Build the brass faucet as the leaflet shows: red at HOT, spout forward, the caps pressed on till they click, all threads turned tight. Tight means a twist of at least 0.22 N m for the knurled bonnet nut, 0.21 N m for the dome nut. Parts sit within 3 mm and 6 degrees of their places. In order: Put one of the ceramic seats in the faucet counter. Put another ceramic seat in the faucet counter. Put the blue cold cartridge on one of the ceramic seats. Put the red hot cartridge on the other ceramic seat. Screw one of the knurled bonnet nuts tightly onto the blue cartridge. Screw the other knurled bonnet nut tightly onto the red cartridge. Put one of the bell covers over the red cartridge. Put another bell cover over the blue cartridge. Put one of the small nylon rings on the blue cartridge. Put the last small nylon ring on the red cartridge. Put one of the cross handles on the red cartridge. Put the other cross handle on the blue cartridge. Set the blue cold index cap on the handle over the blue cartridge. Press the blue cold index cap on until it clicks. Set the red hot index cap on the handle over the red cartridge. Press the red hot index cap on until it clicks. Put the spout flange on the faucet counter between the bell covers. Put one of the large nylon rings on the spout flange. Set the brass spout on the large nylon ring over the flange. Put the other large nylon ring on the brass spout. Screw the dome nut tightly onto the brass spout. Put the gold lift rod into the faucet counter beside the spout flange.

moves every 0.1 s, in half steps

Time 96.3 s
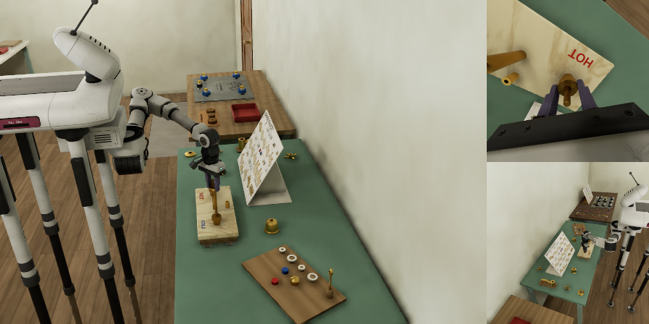C527 R459733639501600499423502564035e387650689

hold
hold
hold
hold
R498502501500546500500
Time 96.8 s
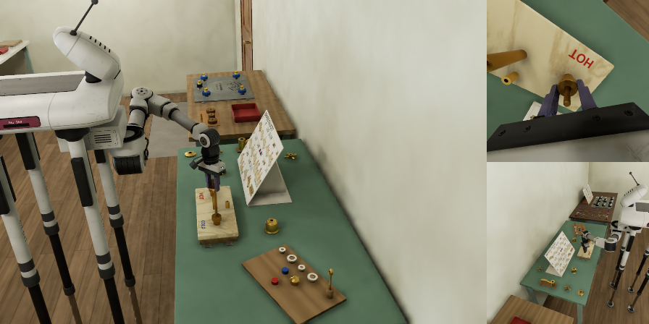C527 R459733639501600499425502566035e387650689

R500502500502592499500
R498502501502610499500
R498502501500612500500e499526506
R498502501500612500500
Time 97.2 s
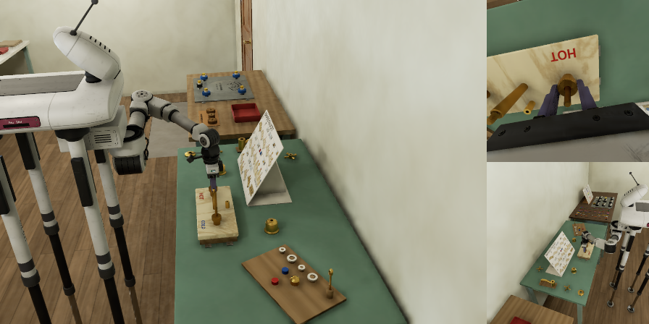C527 R459733639501600498494502600035e386653690

R498502501502612499500
R497502502502612499500
R498504504503612500500
R498504504503612500500
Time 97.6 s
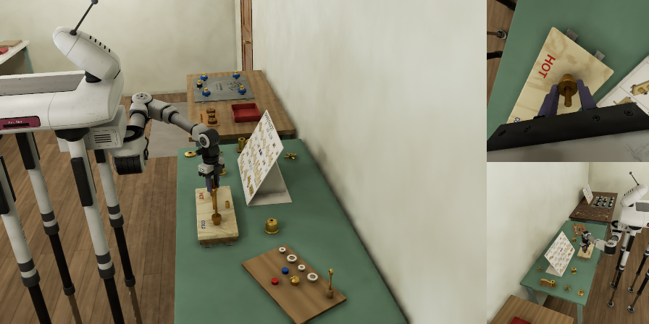C527 R459733639501600498568501573035e386656691

R498504504503612500500
R498504504502612499500
R499504506502612499500
R501504504503610498500
